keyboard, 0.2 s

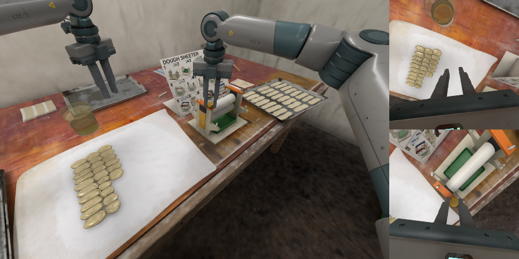R 63 335 523, 1 100 0, 97 -1 -23, 25. L -309 277 509, 0 100 0, 34 0 94, 29. Base. Head 0 42. Camera 515, 0 67 74, 100 0 0

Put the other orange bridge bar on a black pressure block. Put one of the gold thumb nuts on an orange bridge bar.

R> e24 x25
